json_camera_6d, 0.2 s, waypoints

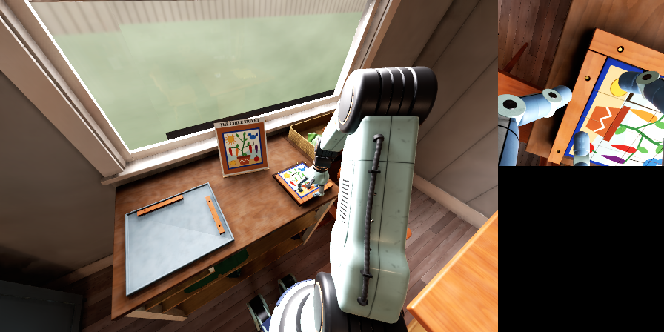R 296 118 779, 4 74 67, -33 -63 71, 60, tips 0 -19 146, 41 24 146, -41 24 146. Base. Camera 717, 0 -69 -72
{"arm": {"position": [0.296, 0.118, 0.779], "rotation": [-0.943, 0.253, -0.217, -0.331, -0.626, 0.706], "gripper": 0.060, "thumb": [0.000, -0.019, 0.146], "index": [0.041, 0.024, 0.146], "middle": [-0.041, 0.024, 0.146]}, "base": [0.000, 0.000, 0.000]}

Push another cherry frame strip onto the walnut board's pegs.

{"arm": {"position": [0.235, 0.125, 0.772], "rotation": [-0.989, 0.121, -0.086, -0.145, -0.666, 0.732], "gripper": 0.060, "thumb": [0.000, -0.019, 0.147], "index": [0.041, 0.024, 0.147], "middle": [-0.040, 0.024, 0.146]}, "base": [0.000, 0.000, 0.000]}
